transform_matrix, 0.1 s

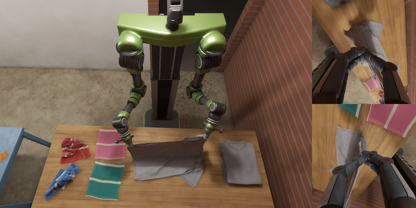R 456 -273 1071, 12 7 -99, -89 -43 -13, 0, tips 0 -7 146, 12 4 147, -12 5 148. L 440 253 1198, 24 0 -97, 84 -50 21, 0, tips 0 9 146, 12 -4 147, -12 -4 147. Base. Camera 752 -91 2293, -46 1 -89, 1 100 0
right matrix: 0.432 -0.894 0.116 0.456 -0.902 -0.427 0.066 -0.273 -0.009 -0.133 -0.991 1.071; gripper: 0.000; thumb: 0.000 -0.007 0.146; index: 0.012 0.004 0.147; middle: -0.012 0.005 0.148
left matrix: 0.484 0.840 0.244 0.440 0.867 -0.499 -0.001 0.253 0.121 0.212 -0.970 1.198; gripper: 0.000; thumb: 0.000 0.009 0.146; index: 0.012 -0.004 0.147; middle: -0.012 -0.004 0.147
base: 0.000 0.000 0.000

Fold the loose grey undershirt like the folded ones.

right matrix: 0.442 -0.896 0.045 0.429 -0.896 -0.438 0.073 -0.273 -0.046 -0.073 -0.996 1.048; thumb: 0.000 0.022 0.128; index: 0.012 -0.019 0.135; middle: -0.012 -0.020 0.134
left matrix: 0.507 0.846 0.166 0.417 0.858 -0.514 -0.004 0.252 0.082 0.144 -0.986 1.176; thumb: 0.000 -0.020 0.128; index: 0.012 0.019 0.135; middle: -0.012 0.019 0.134
